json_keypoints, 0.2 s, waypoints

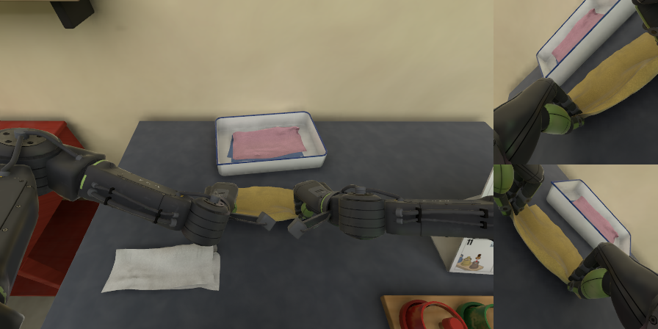R 379 -136 44, 6 2 -100, 95 31 6, 0, tips 13 37 126, 17 49 125, 5 48 126, -13 47 122, -28 49 109. L 386 42 35, 8 0 -100, -99 9 -8, 0, tips 13 -37 126, 17 -51 126, 4 -51 126, -13 -47 121, -28 -49 109. Base. Head 0 50. Camera 99 -1 570, 64 0 -77, 0 -100 0
{"right": {"points": [372.1, -138.8, 164.0, 369.3, -139.6, 43.6, 388.2, -133.3, 44.8], "thumb": [13.1, 37.0, 125.8], "index": [17.4, 48.7, 124.8], "middle": [5.1, 47.9, 126.0], "ring": [-13.0, 47.2, 121.6], "little": [-27.5, 48.8, 109.3]}, "left": {"points": [376.5, 42.2, 154.3, 375.7, 42.9, 33.9, 395.6, 41.2, 35.4], "thumb": [13.5, -37.3, 125.7], "index": [16.8, -51.0, 125.5], "middle": [4.0, -50.8, 126.4], "ring": [-12.8, -47.2, 121.4], "little": [-27.8, -49.2, 109.3]}, "base": [0.0, 0.0, 0.000], "head": [0.000, 0.873]}

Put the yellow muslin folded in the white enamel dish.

{"right": {"points": [378.2, -139.6, 173.1, 375.4, -140.4, 52.7, 394.4, -134.1, 53.9], "thumb": [17.2, 64.2, 115.3], "index": [19.2, 36.1, 119.9], "middle": [5.1, 41.1, 122.5], "ring": [-13.0, 47.9, 121.6], "little": [-27.5, 49.6, 109.2]}, "left": {"points": [379.1, 41.5, 165.3, 377.0, 42.4, 44.9, 396.9, 40.6, 46.2], "thumb": [17.4, -63.1, 115.8], "index": [19.3, -36.4, 119.6], "middle": [4.3, -43.0, 122.8], "ring": [-12.8, -47.1, 121.4], "little": [-27.7, -49.1, 109.3]}}
